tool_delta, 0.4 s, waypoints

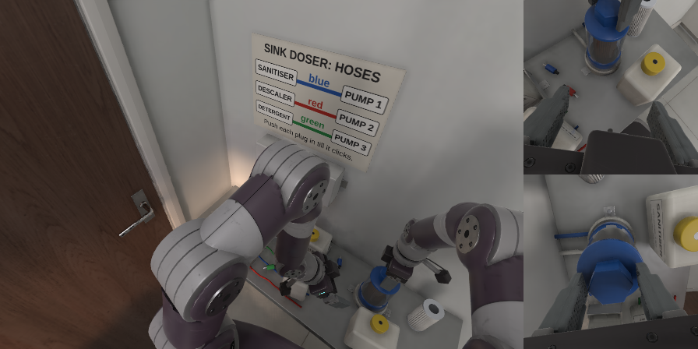R 370 738 325, 1 100 1, -52 1 -85, 58. L 204 700 287, 64 76 7, 10 1 -100, 94. Base. Camera 936, 0 70 71, 100 0 0

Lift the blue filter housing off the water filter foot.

R500500501500500599500 L500500500 B500500500
